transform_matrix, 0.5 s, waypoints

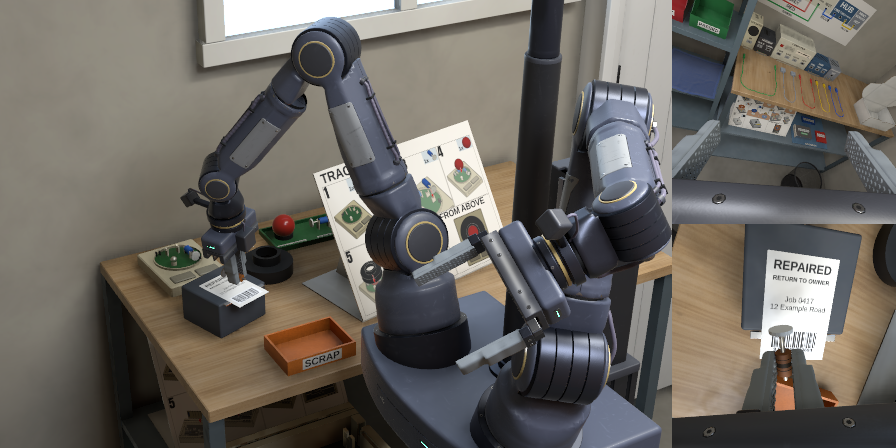R 250 -483 133, -15 -13 -98, -84 -50 20, 13. L 347 332 520, 84 -29 -45, -10 -91 40, 110. Base. Camera 943 1181 1172, -42 -78 -46, -88 48 0
right matrix: 0.514 -0.844 -0.153 0.250 -0.857 -0.498 -0.131 -0.483 0.035 0.199 -0.979 0.133; gripper: 0.013
left matrix: 0.531 -0.102 0.841 0.347 0.290 -0.911 -0.293 0.332 0.796 0.399 -0.454 0.520; gripper: 0.110
base: 0.000 0.000 0.000

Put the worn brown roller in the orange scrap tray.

right matrix: 0.118 -0.967 -0.224 0.191 -0.991 -0.100 -0.092 -0.365 0.066 0.233 -0.970 0.074; gripper: 0.000
left matrix: 0.530 -0.103 0.842 0.347 0.290 -0.911 -0.294 0.333 0.797 0.400 -0.453 0.520
